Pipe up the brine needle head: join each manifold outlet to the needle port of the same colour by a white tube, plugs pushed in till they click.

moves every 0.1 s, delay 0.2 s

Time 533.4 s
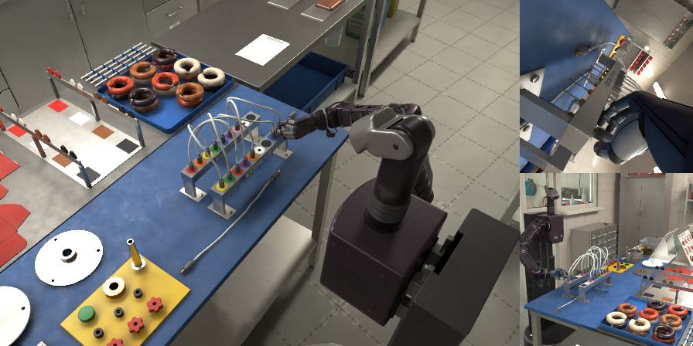C546 R517739528413521545453498412021t510522604i521555605m503556605r491536548l482535544e596694481

R498493500t501501500m502501500l501499503
R498486500501500498500m502501501r500500502l501500502
R497481501501500497500
R497482501m500499500l500500501
R496487501500500498500m499499500
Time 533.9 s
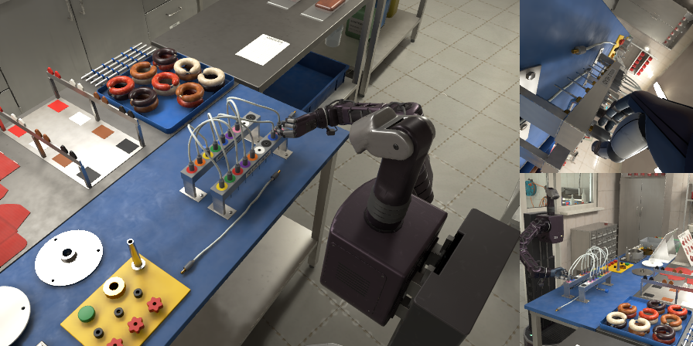C546 R517737528413522545454498411021t512522605i520556605m506557605r491534554l482533549e597693482

R497493500
hold
hold
Rt500505500i500496500m500495500
hold
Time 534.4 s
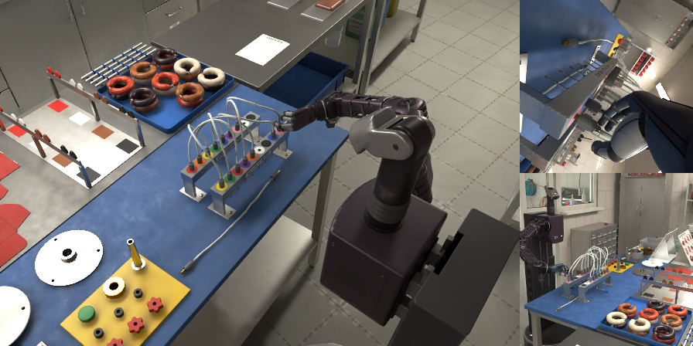C546 R515732529414524545454500411021t512523605i520556605m505556605r491534555l482533550e598690482

Rt500505500i500496500m500494500
Rt500505500i500495500m500494500
Rt500505500m500494500
Rt500505500i500495500m500494500
Rt500505500i500499500m500494500
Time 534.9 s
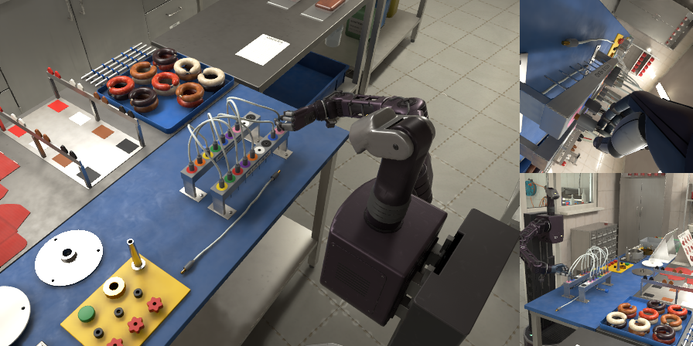C546 R516732529414524545454500411007t512529605i520550605m505548606r491534555l482533550e598690482

Rt500505500m500495500
Rt500506500m500493499
Rt500508499
Rt501510497i499494499m499493497
Rt501518493i498490497m498490494r500500498l501500498
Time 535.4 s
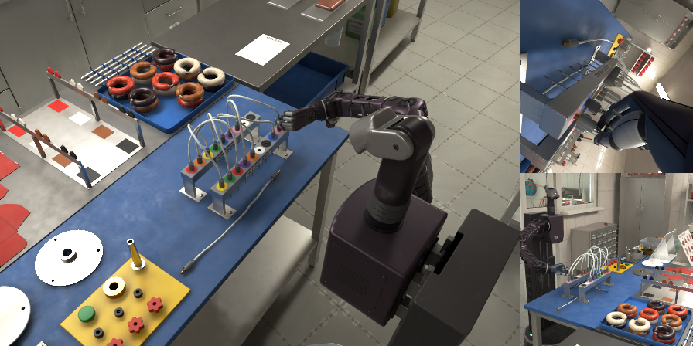C546 R516732529414524545454500411002t513532606i520549606m506544607r491534555l482533550e598690482

Rt502520491i498489496m498488493
Rt502517493i499492497m499490494r500500498
Rr500500498l501500498
Ri498492497r500500498
Rt501519493r500500498l500500498
Ri498491497m498490495r500500498l500500498
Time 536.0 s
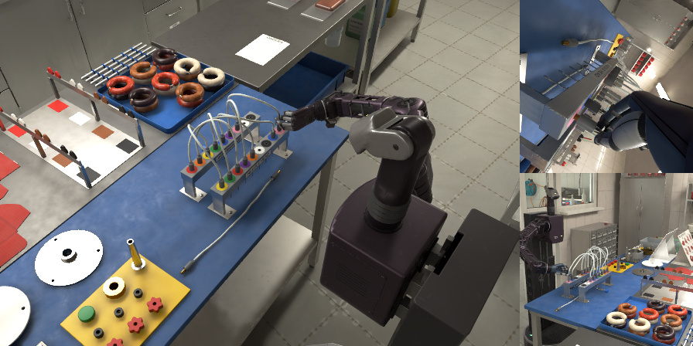C546 R516732529414524545454500411000t513532605i521547606m506543607r491534553l483533548e598690482

Rr500500498
Rt502520493r500500498l500500498
R499500499m500489494r500500498
Rt502520492r500501498l500501499
Rt502520492i498490496l500501499
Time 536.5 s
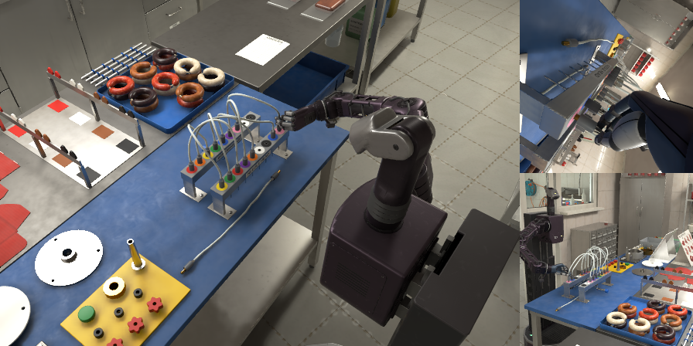C546 R516732529414524545454500411000t512533605i520547606m504543607r492534550l482533545e598690482

Rt503520492r500501499
Rt503521492r500501499l500501499
hold
R499501499t503521491i498489496m503489494
R499503500t503522491r500501499l500501500
R499507500i497489496m502489494
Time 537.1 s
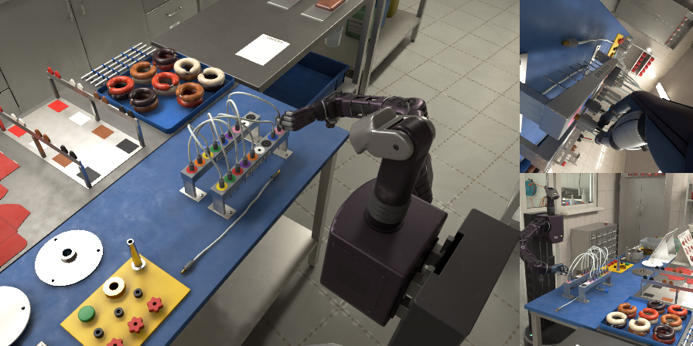C546 R516732529414524545454500411000t512534605i520548606m502541606r492535548l482534543e598690482

R499510500
R500513500
R500515501
R500517502
R500519502
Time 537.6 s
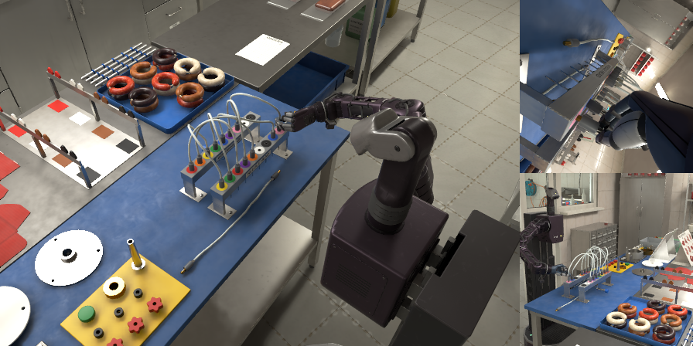C546 R515733529414523545454499411000t511534605i520548606m507541606r492536547l482535543e597691482

R500520502
hold
hold
hold
R500520502
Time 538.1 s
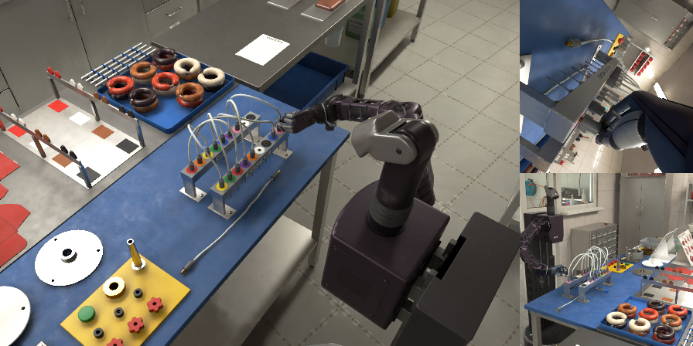C546 R516734529413522545454499411000t511534605i519548606m506540606r492536547l482535543e595693482

R501521502
R501522502
hold
hold
hold
R500516501t504522491m498491495
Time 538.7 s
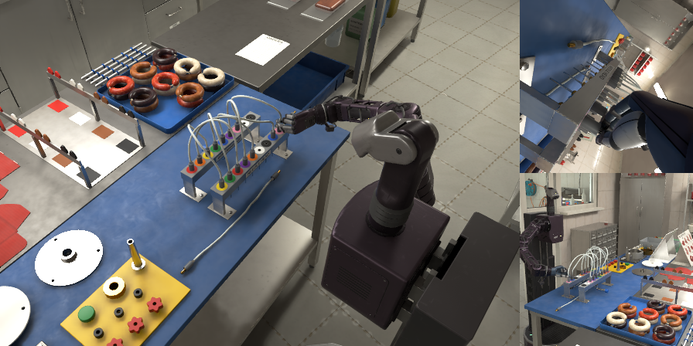C546 R516735529413522545454499411000t511534605i518548606m506540605r492536547l482535543e595694482

R499513501t503513494i500494497m499497497r500499501l500500501
R499509500t503498499i501504499m500510500r500499503l501498503
R499504499t503486500i502510500m500519501r500498507l501498504
R500494498t503484500i501510499m500520500r500499504l501498506
R501486495t503486500i501508500m500512500l500499504
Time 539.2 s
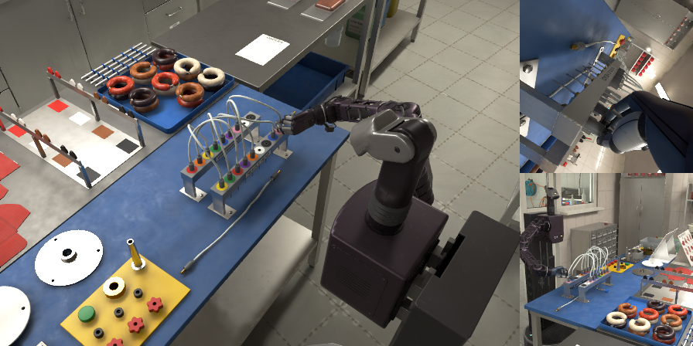C546 R515737529414524545454499411003t509532604i519551605m506544605r492535549l482534545e595693482

R500487495t501494500i500503500r500500502l500500503
R499491497t500499500m500501500l500500501
R499496499
R500498499r500500502
R502498497t500501500
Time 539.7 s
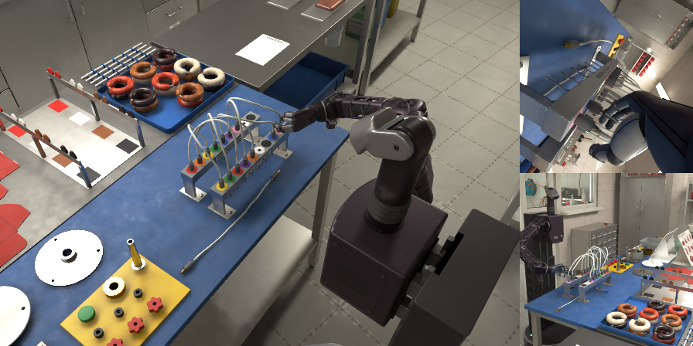C546 R516733529414524545454500411029t513518605i520560605m506560605r492534554l482533550e598691482

R505496495
R509493493
R514491492t500496500i500504500m500504500
R520489489
R525488488
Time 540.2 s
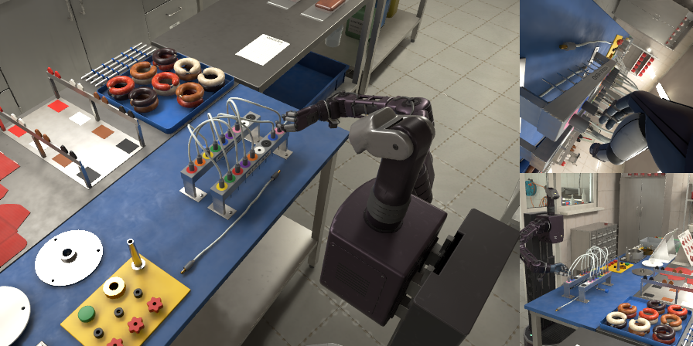C546 R518731527414524545454500411029t513519605i520560605m505560605r492534556l482533550e601689481

R523487491499498498500
R516489495498496497500
R505492500497495496500
R498496504497495495500
R492498506497496495500
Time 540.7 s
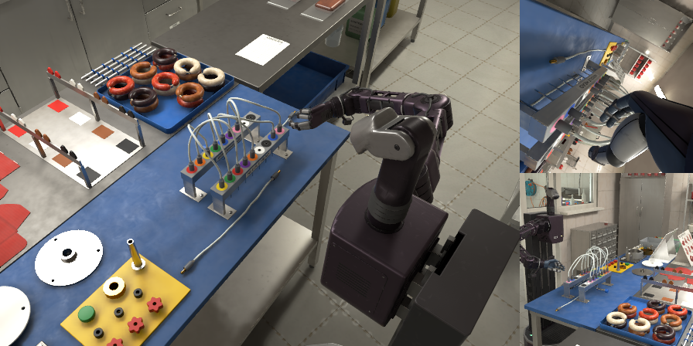C546 R528726524413527542456500410036t513515605i520564605m506564605r492534556l482533550e610684478

R491500506498497495500
R493500503499498497500
R497500501
hold
hold
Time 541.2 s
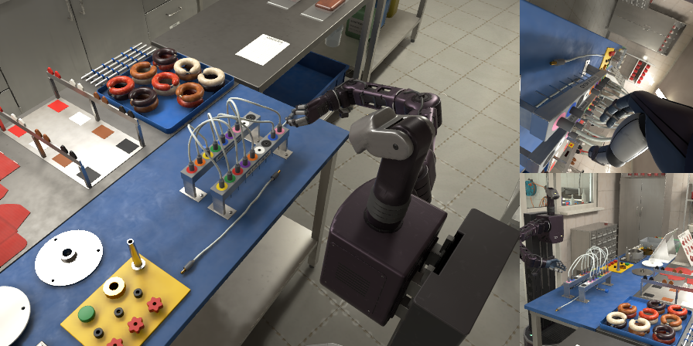C546 R525725526413535536461499408036t513515605i520564605m506564605r492534556l482533550e605685480

B500499501
B499496502
B498492505
B497487508
B497482512
B496477514
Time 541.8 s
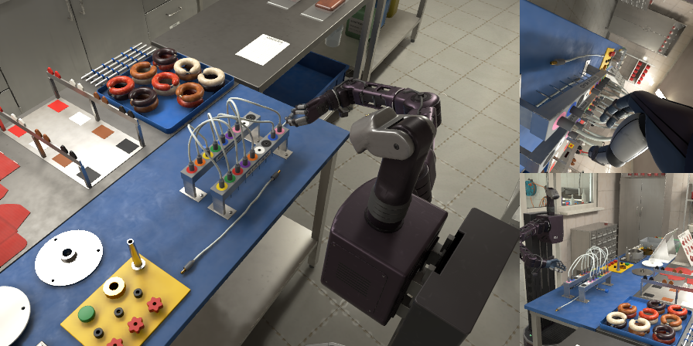C546 R525725527413535536462499408036t513515605i520564605m506564605r492534556l482533550e605685482

B495472517
B494468520
B493464523
B492461525
B492457527
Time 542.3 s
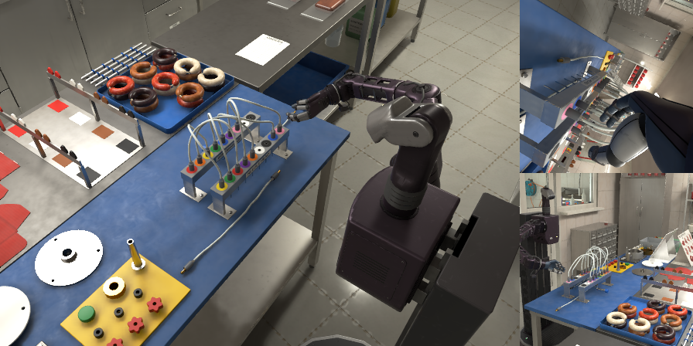C546 R526725533411535531467499406036t513515605i520564605m506564605r492534556l482533550e608685492

B491454529
B491451531
B490447534
B490444535
B490442536
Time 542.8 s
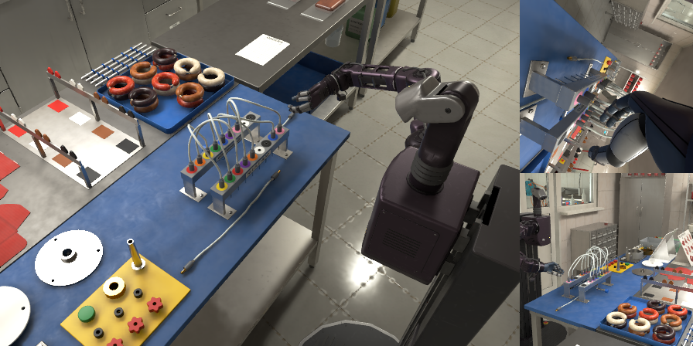C546 R527725543409535522476499403036t513515605i520564605m506564605r492534556l482533550e613685511

B490440537
B489438539
B489437540
B489435541
B489434541
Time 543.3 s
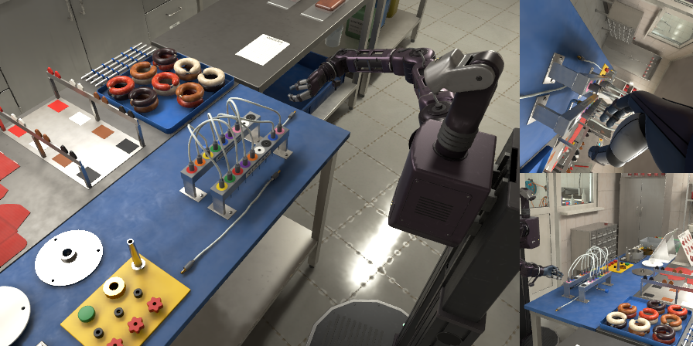C546 R526725558407535510489499401036t513515605i520564605m506564605r492534556l482533550e616685537

B488434541
B488435541
B488434542
B489435541
B489435540
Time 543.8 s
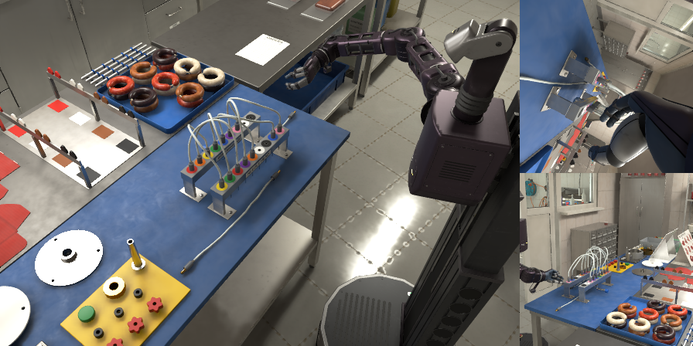C546 R524725573406535496504499400036t513515605i520564605m506564605r492534556l482533550e615685566

B489437539
B489439539
B490440538
B490443536
B490445534
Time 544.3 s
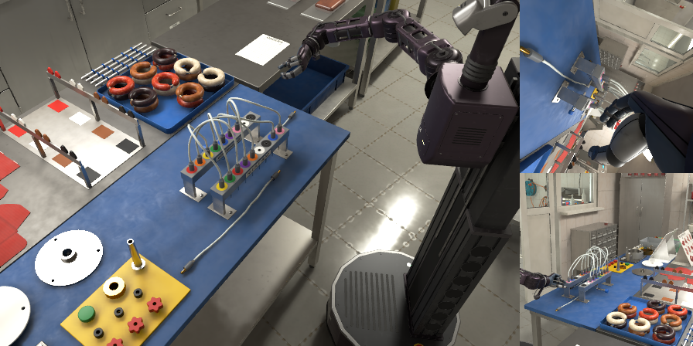C546 R519725588408535483518499402036t513515605i520564605m506564605r492534556l482533550e611685594

B491448533
B491451531
B492454529
B492458526
B493462524
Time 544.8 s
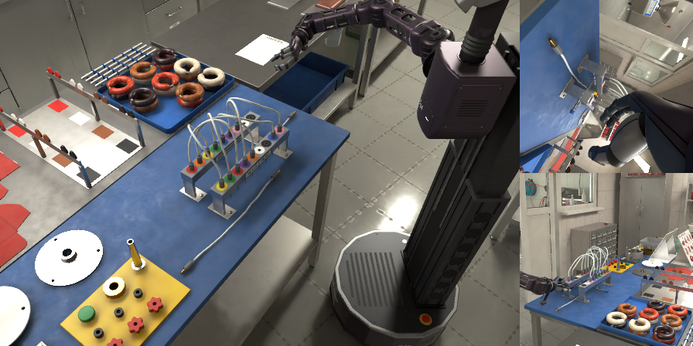C546 R513725600411535472530499405036t513515605i520564605m506564605r492534556l482533550e603685617

B493466522
B494470519
B495475516
B496479513
B497483510
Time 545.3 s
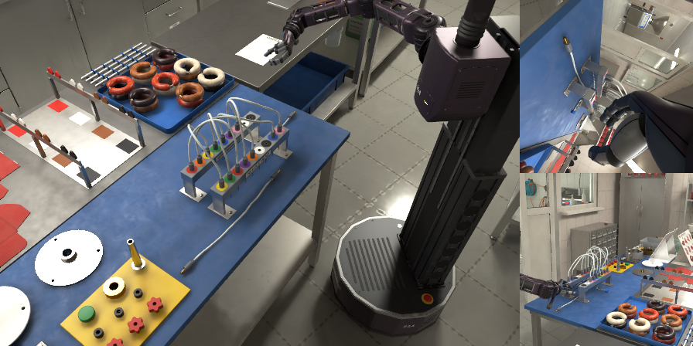C546 R508725608413535464538499408036t513515605i520564605m506564605r492534556l482533550e597685632

B497488508
B498493505
hold
hold
hold
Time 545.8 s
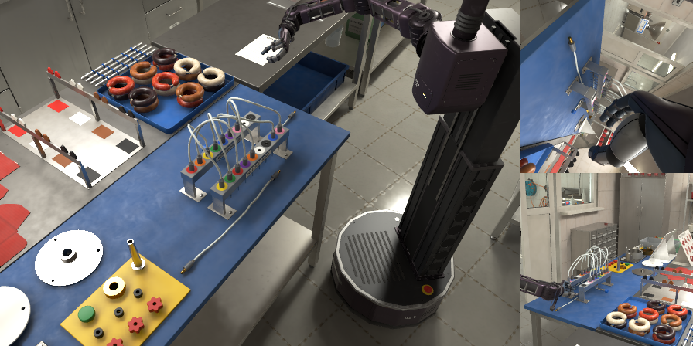C546 R506725611415535461541499409036t513515605i520564605m506564605r492534556l482533550e594685638

hold
hold
R498502495501501498500
R494505489503501494500
R488512479505503488500
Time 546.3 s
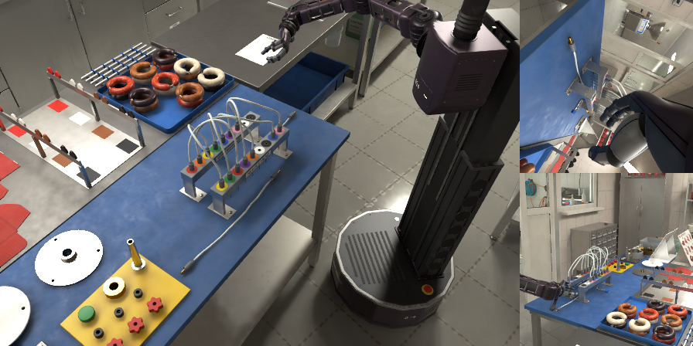C546 R506725611415535461541499409036t513515605i520564605m506564605r492534556l482533550e594685638

R481519470507504482500
R475526461509505476500
R473530455510505471500
R481530455511505468500
R493527458512505467500
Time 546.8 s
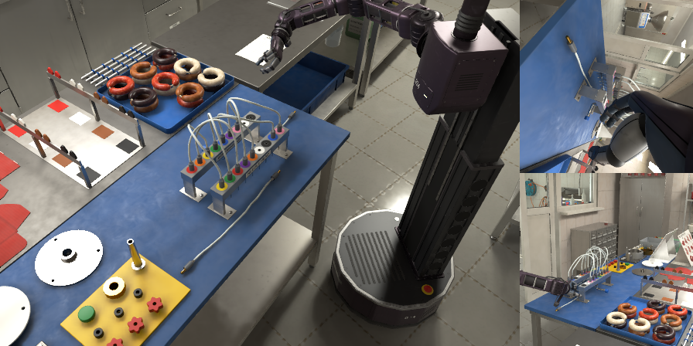C546 R500733601423556469537498407036t513515605i520564605m506564605r492534556l482533550e585685633

R512523464512503467500
R528519469512501467500
R542516474511499467500
R547514477511498468500e487489486
R545512480510498471500
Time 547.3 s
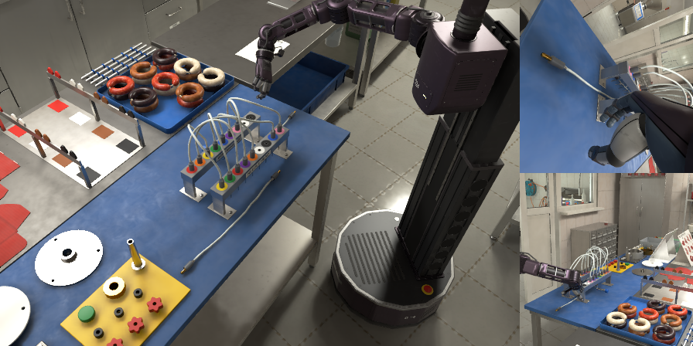C546 R500747583462592486531499405036t513515605i520564605m506564605r492534556l482533550e568683618

R539510483509499475500
R529508487507499482500
R518505491504499488500
R509502496
R504500498
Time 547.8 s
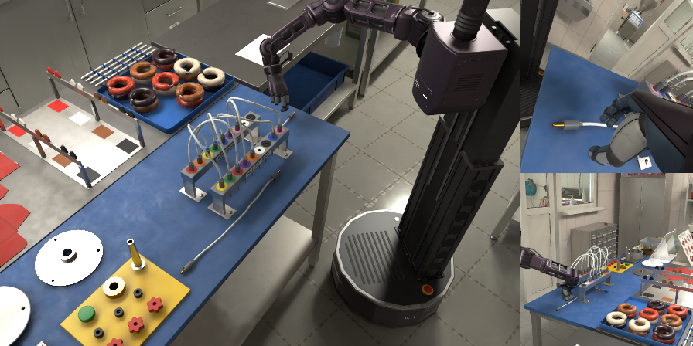C546 R520753575505600502532500405036t513515605i520564605m506564605r492534556l482533550e563680613

R502499499500500500500
hold
hold
R504504500501498498500
R508509502502495495500
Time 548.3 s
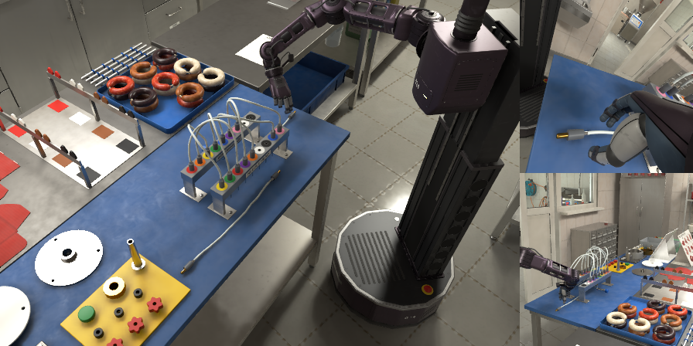C546 R523754574510599503533500406036t513515605i520564605m506564605r492534556l482533550e563680612

R513516504504492492500
R514520505505491491500
R512522504504493493500
R507519502502496496500
R503514501
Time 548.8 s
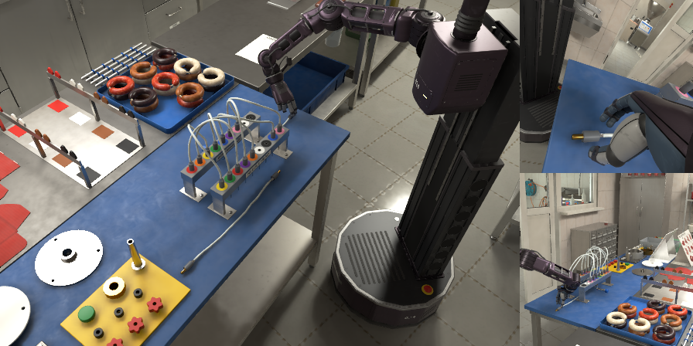C546 R527760576520598509542500409036t513515605i520564605m506564605r492534556l482533550e561683608

R501510499
R501505499
hold
hold
Rt500506500i500495500m499497502
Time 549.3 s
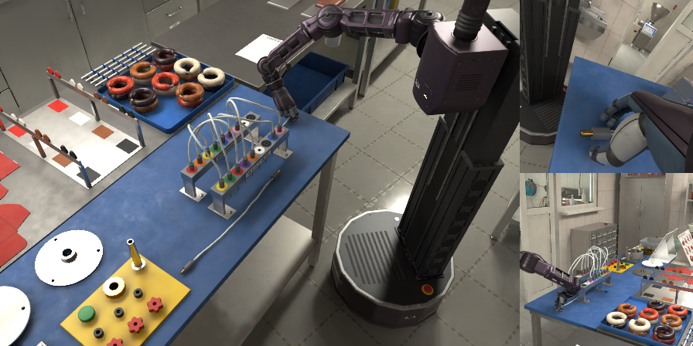C546 R528765576521597510544500410036t513515605i520564605m506563604r492534556l482533550e559688604

Rm499497501
Rt500506500i500494500m499497501
Rt500505500i500494500m500496501
R500503501t500504500i500494500
Rt500504500i500494500m500496501
Rt500504500i500494500m499495500
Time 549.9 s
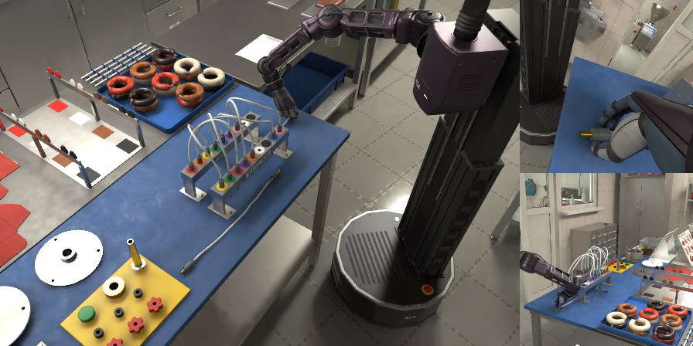C546 R528765576521597510544499410025t513522605i520557606m506561605r492534556l482533550e559688604

Rt500504500i500494500m499495500
Rt499500500i500499500m499495500
Rm500496500
Rm500496500
Rt501506499i499495499m500499500
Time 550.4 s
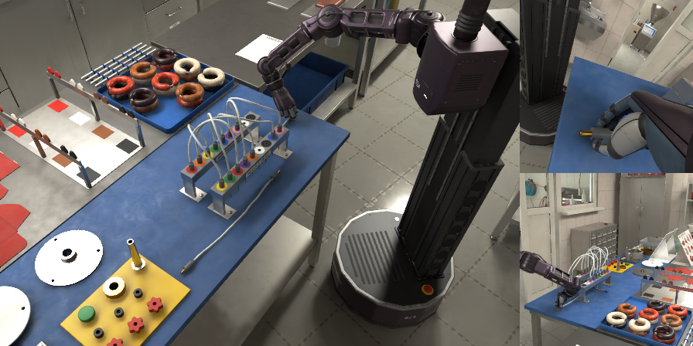C546 R528765576521597510544499410017t512525605i521551606m506558605r492534556l482533550e559688604

Rt502516495i498491497m499495499r500500498l500500498
Rt503524491i498487495m499491497
Rt503525489i497486494m499489496r500500497l501500498
Ri497486494l501501498
Rt504523490r500500498
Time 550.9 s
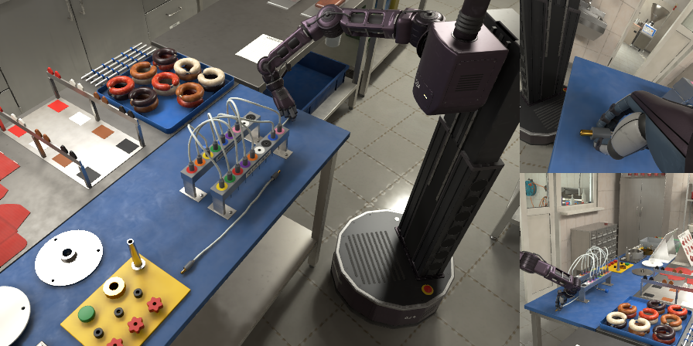C546 R528765576521597510544499410013t512528604i520550606m505556604r492534554l482533549e559688605

Ri498485494r500500498l500500498
Rr500500498l500500498
hold
R501501500r499500498l500500498
R501500500
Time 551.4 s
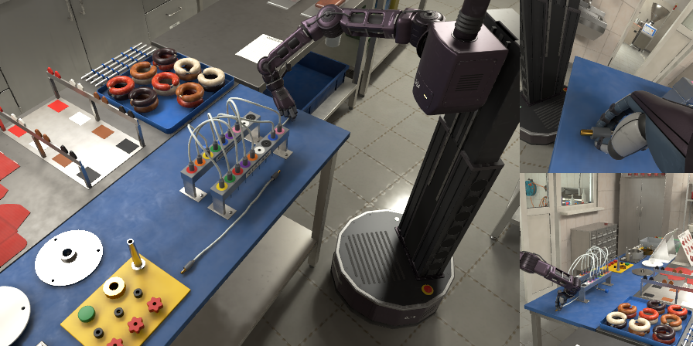C546 R528765576521597510544500410012t511529604i521549606m505556604r492534551l482533546e559688605

R504499499501501500500r500500498l500501498
R509498496501502500500
R515497492
R519498489500502500500t504516495i497489496m500494499r500501499l500501499
R521498488500503500500
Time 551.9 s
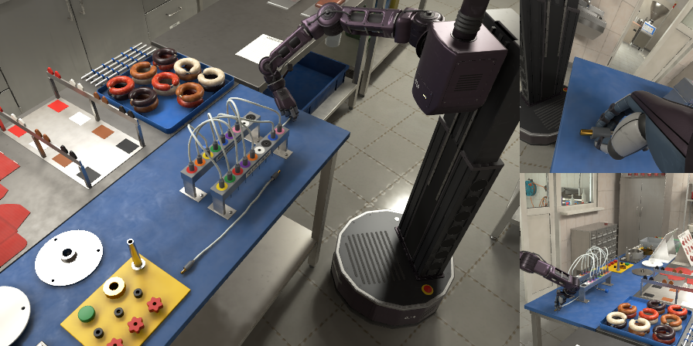C546 R530765575522597511543500410012t512528604i521549606m505556604r492534548l482534543e560687606

R522499487500503500500
R522499487500503500500t501509497i499494498m500497499
R521500488500503500500t499501500i501500500m500501500r500499500
R518499490t499498500i500502500m500503500e508502511
R512499493t499497500i500504500m500504500e505503507
